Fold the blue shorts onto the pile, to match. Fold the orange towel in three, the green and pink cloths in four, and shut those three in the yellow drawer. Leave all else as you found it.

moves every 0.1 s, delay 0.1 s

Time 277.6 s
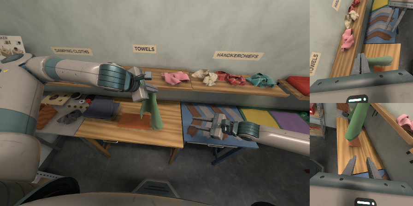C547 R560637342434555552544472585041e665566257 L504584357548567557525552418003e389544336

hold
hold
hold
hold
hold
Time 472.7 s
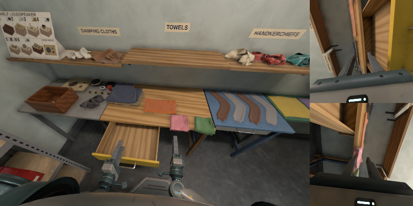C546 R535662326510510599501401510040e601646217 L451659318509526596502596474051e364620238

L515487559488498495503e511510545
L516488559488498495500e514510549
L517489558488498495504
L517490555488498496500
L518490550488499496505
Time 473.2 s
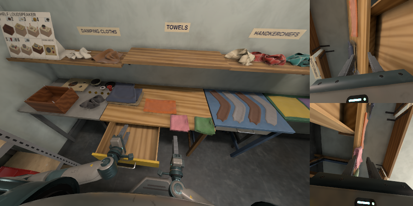C547 R535662326510511599501401510040e601646217 L457654344508542590511590457055e371624260

L517490545488499495500
L517491539487496494500
L517492534485492492500
L519492531484488490500
L521492528484486490500
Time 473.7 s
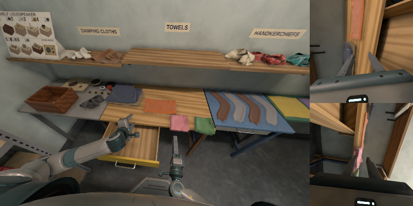C547 R535662326510510599501401510040e601646217 L463652359507556583520581444056e378627274

L524492526483486489500e550513545
L526493524483485489500e552510544
L527493523483485489500e554508542
L528493521483485489500
L528493519483485489500
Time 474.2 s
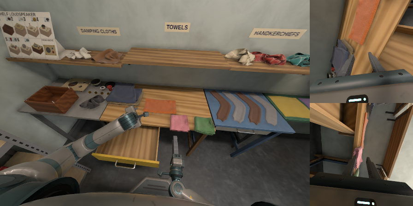C547 R535662326510511599501401510040e601646217 L472649369501573569543562434056e397632291

L529493518484485489500
L528494516484485489500
L528495514484485489500
L526496512483485489500
L525497510483485489500
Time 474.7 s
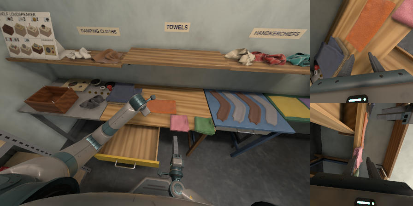C547 R535662326510511599501401510040e601646216 L483647376501586551565538434056e418633304

L522498508484485490500
L521498507485484491500
L520498505486483492500e532489518
L519498505487483493500e520483523
L517498504487483493500e511479526
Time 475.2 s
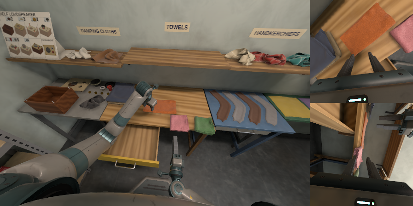C547 R535662326510510599501401510040e601646216 L492647380504595531582515444056e436630311

L516498504487483493500e507478525
L516499504487483493500e509479522
L516499503487483493500e511481519
L516499502486483493500e512484516
L515498502486483492500e512486513
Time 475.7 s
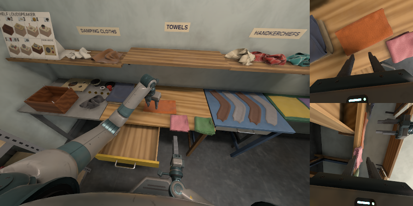C547 R535662326510510599501401510040e601646216 L499647382508599513594497466056e441621321

L514498501487483492500e513488511
L514498500487483493500e512490509
L511499499489485494500e510493506
L507499499
hold
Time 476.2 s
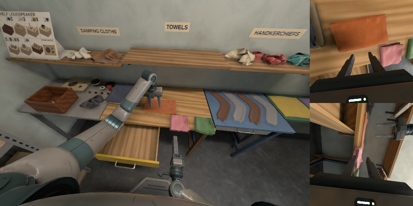C547 R535662326510510599501401510040e601646216 L504647382515599500598485487056e444618324

hold
hold
hold
Le494496504
L500499500e483489510
Le473481515
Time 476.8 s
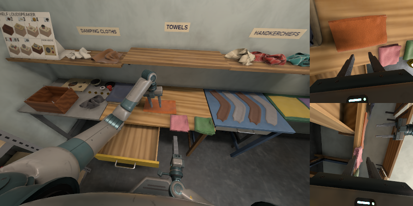C547 R535662326510510599501401510040e601646216 L505647382516599498598484490056e445618325

Le468475518
Le467472519
Le467469519
Le469466519
Le471464518
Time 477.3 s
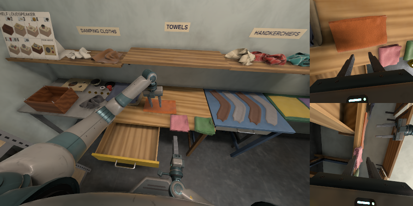C547 R535662326510510599501401510040e601646216 L505647382516599499598484490056e434609331

Le474462518
Le477461517
Le479458517
Le482457516
Le485456515
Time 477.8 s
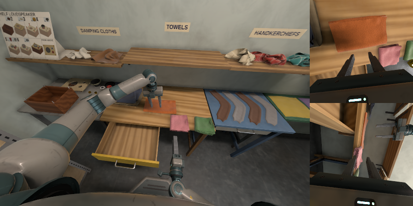C547 R535662326510510599501401510040e601646216 L505647382516599499598484490056e424594338

Le489456514
Le491455513
Le495454513
Le498454512
Le501453511
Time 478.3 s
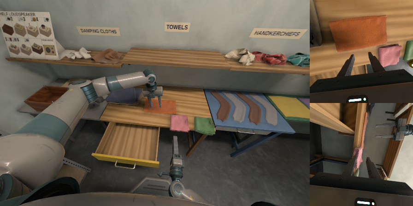C547 R535662326510510599501401510040e601646216 L505647382516599499598484490056e419572345

Le505454510
Le504461507
hold
hold
L499499498
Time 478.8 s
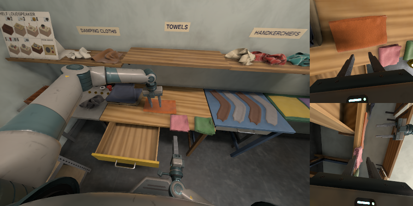C547 R535661326510510599501401510040e601646216 L505647382516599499598484490056e419559347

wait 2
L500499499
R502501501
R515508512498500500500
R528515525496500500505
R535518535495500500500
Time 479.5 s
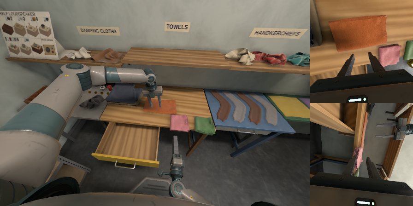C547 R536662326510511599501401511040e602646217 L505646382516599499598484490056e420558347

R531516539494500501505
R522510541e513496530
R512504541
R507500537
R504498530
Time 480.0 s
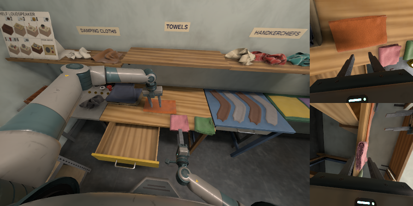C547 R547668341510517598502401517050e608644226 L505647382516599498598484490056e419558347

R502496518
R501495508500500500494
hold
R500498499500500500492
R500501498
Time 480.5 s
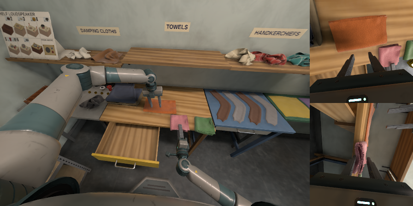C547 R548667349510517598502401517044e608645232 L505647382516599498598484490056e419558347

R500503498500500500492
R499504498
R499504498500499500493
R499503498
R500503499500500500494
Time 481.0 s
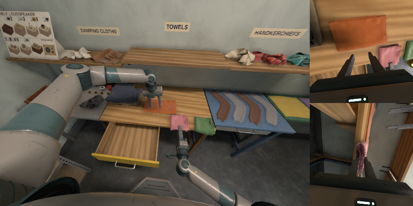C547 R548668349510517598502402517021e607645231 L505647382516599498598484490056e419558347

R500503499
hold
R500502499
hold
hold
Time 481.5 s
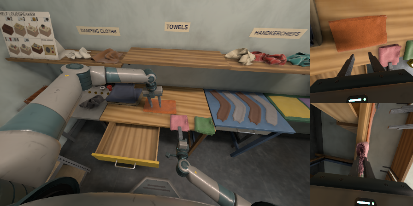C547 R548670349510517598502402517015e607645231 L505647382516599498598484490056e420558347

R500499499500500499492
R500499499500500500492
R500499499500500500495
R500500500500500500495
R500500500500500500495
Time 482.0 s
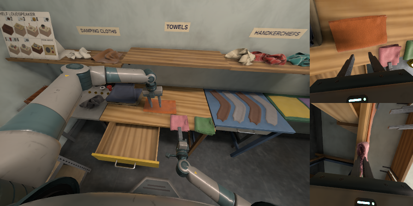C547 R548670349510517598502402517009e607645231 L505647382516599498598484490056e420558347

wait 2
R500495499
R499490498499500500500
R499485497498500500500
R499483495498500500500
R499482493498500500500
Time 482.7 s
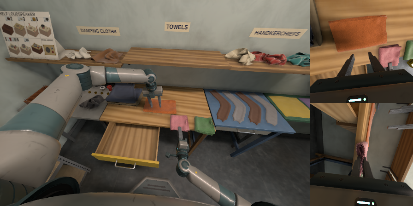C547 R548668348510518598502402518009e607645231 L505647382516599498598484490056e419558347

R499481492498500500500e506497501
R497479490497500500500e506497502
R495479488495500501500
R492478485494500501500
R489477482493500501500
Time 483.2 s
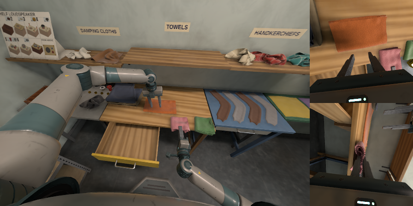C547 R547661345510523597502403523009e609644231 L505647382516599498598484490056e419558347

R485476479493500501500
R482475477492500501500
R480474474492500501500
R479475473492500501500
R484482479
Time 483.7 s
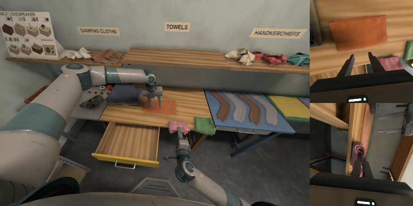C547 R541651337509532594504405532009e606646230 L505647382516599498598484490056e419559347

R491489488497500500500
hold
hold
R500499499499500500500
hold
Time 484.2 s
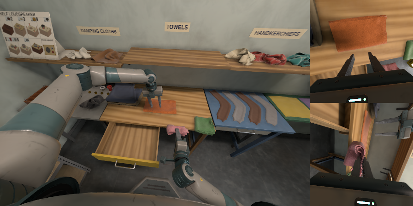C547 R538647332509537593504407536009e601648229 L505647382516599498598484490056e420559347

hold
hold
R500500499
hold
R499501499
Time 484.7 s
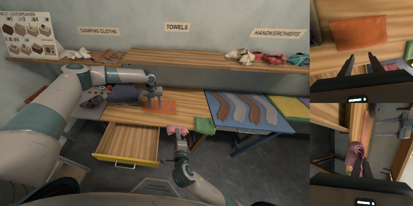C547 R538647332509537592504407537009e601648229 L505647382516599498598484490056e420559347

hold
R498500499
hold
hold
hold
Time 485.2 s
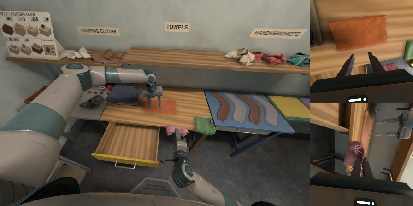C547 R537647332509537592504407537009e600648229 L505647382516599498598484490056e420559347

hold
hold
hold
hold
hold
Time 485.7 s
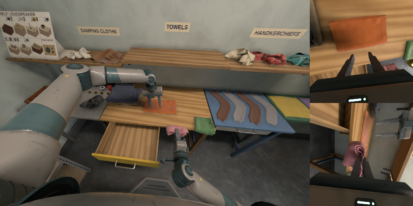C547 R537647332509537592504407537009e600648229 L505647382516599498598484490056e420559347

hold
hold
hold
hold
hold
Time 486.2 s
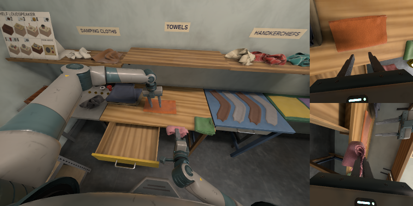C547 R537647332509537592504407537009e600648229 L505647382516599498598484490056e420559347

hold
hold
hold
hold
B500502500
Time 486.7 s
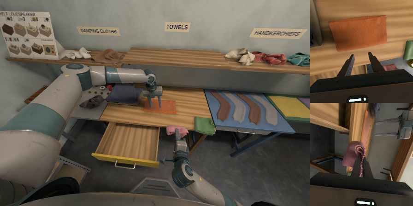C547 R537647332509537592504407537009e600648229 L505647382516599498598484490056e420559347

B500512500
B500528500
B500543499
B500551499
B500551500
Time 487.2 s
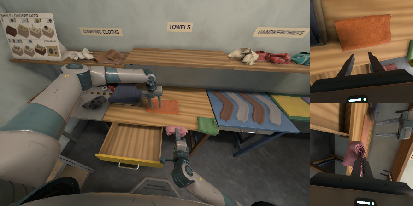C547 R536647333509537592504407537009e598648229 L503647382516599499598484490056e417559347

B500543500
B500528500
hold
hold
hold
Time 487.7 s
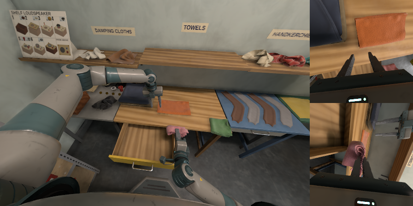C547 R538647332510537592504407537009e603648228 L506647382517599498598483490056e422559347

hold
hold
hold
hold
hold
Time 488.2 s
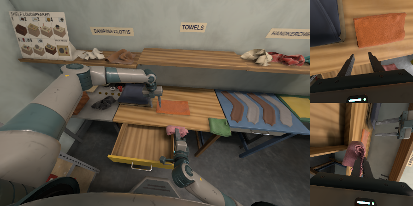C547 R537647332509537592504407537009e601648229 L505647382516599498598484490056e420559347

hold
hold
hold
hold
R488500500497500500500
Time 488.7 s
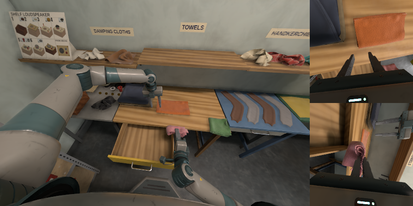C547 R537647332509537592504407537009e600648229 L505647382516599498598484490056e420559347

R476501500494500501500
R466502501491500501500
R462504501490500501500
R463506501490500501500
R465508501490500501500
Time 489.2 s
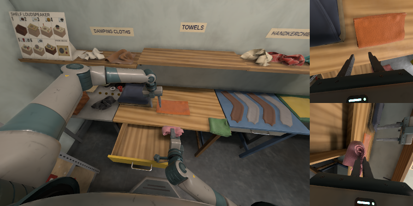C547 R529648333509544589505410543009e590651232 L505647382516599498598484490056e420559347

R467509502489499501500
R469510502489499501500e464504519
R471512503489500501500e466503518
R472514503490500501500e469502516
R473517504490500501500
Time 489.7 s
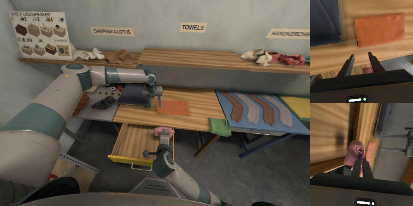C547 R516652334508555583505417555009e574654238 L505647382516599499598484490056e420559347

R475520504490500501500
R476523506490500501500
R478525507490500502500
R479526507490500502500
R480525508490500502500
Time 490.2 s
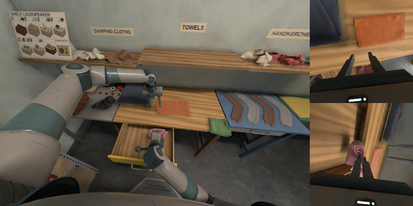C547 R506660336508566575506425565009e563654243 L505647382516599498598484490056e420559347

R482525508490499501500
R483524509490499501500
R485524510490500501500
R487523510490500501500
R491517507492500501500
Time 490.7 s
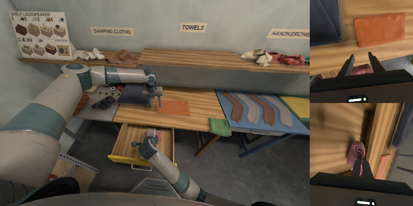C547 R498670340507575566507434574008e555653247 L505647382516599498598484490056e420559347

R495509503
hold
hold
hold
hold
hold
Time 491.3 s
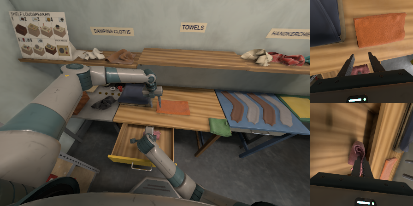C547 R496675342506579561508439579008e552653250 L505647382516599498598483490056e420559347

hold
R501499499
hold
R501499499500500500500
hold
R501499499
hold
Re504500505
Re514498517
Re525495532
Re532492543
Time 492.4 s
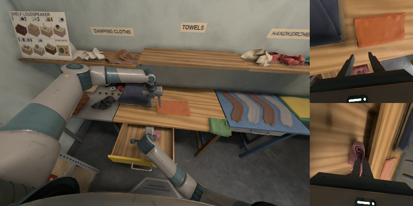C547 R496675342506579562508438578008e556652253 L505647382516599498598483490056e420559347

Re534488549
Re533485551
R501499499e530481552
Re527479552
Re524476551
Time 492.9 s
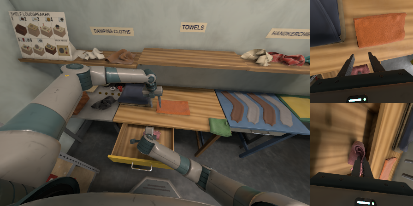C547 R496675342506578562508438578008e566648268 L505647382516599498598484490056e420558347

Re522474550
Re519471550
Re516469549
Re513467548
Re510465547
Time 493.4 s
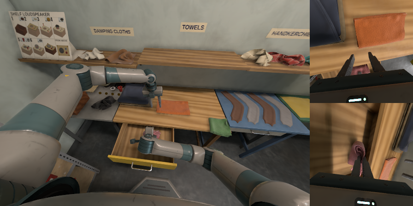C547 R496675342506578562508438578008e574638288 L505647382516599498598484490056e420558347

Re507463546
Re504461545
Re501459544
Re498457542
R500500499e494456540
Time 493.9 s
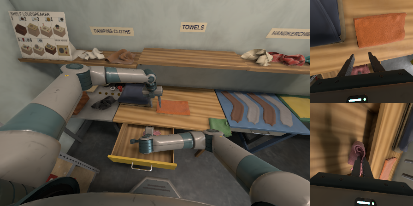C547 R496674342506578562508438578008e576620309 L505647382516599498598484490056e420558347

R494504496496500500500e488463533
R486509493493500501500e482477521
R479513490491500501500e479491509
R475514488490500501500e478501501
R475514486490500501500e479505498
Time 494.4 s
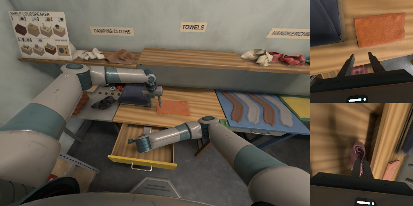C547 R490678340506583556508444582008e569612317 L505647382516599498598484490056e420558347

R475512484490500501500
R478511484490500501500
R478510483490500502500
R480510482490500502500
R481510481490500502500
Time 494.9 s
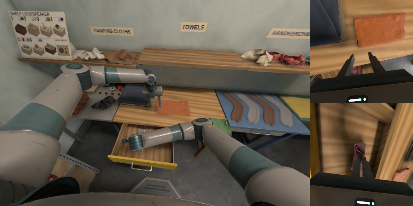C547 R482683335505589546509454588008e563614315 L505647382516599498598484490056e420558347

R484510481491500501500
R486511482491500501500
R486511481491499501500
R487512481491499501500
R489513481491500502500
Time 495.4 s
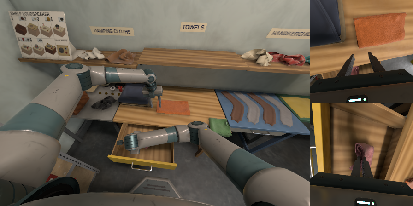C547 R475688327503594533509466594008e557618312 L505647382516599498598484490056e420558347

R491513482491500502500
R493514483492500501500
R494513484494500501500
R496514486495500501500
R497514486496500501500
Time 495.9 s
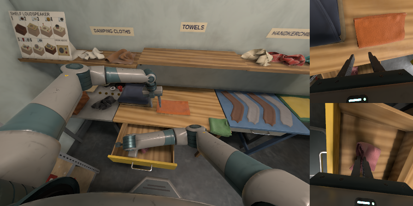C547 R472693321502597525510475596008e555620310 L505647382516599498598483490056e420558347

R498515487
R498515488497500500500
R499511491
hold
hold
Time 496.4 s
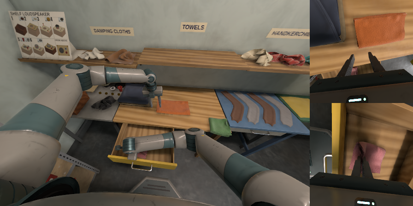C547 R471698317502598521510479597007e554623307 L505647382516599498598483490056e420558347

hold
R501500499
hold
R500501500
R500502502
R500503504
R500503506e499496504
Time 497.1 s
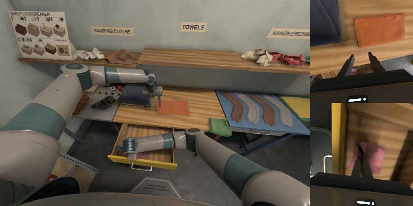C547 R471699317502598521510479597007e553624306 L505647382516599498598483490056e420558347

R500502508
R500502510500499500500
R500502512500498500500
R500502514
R500501516500498501500
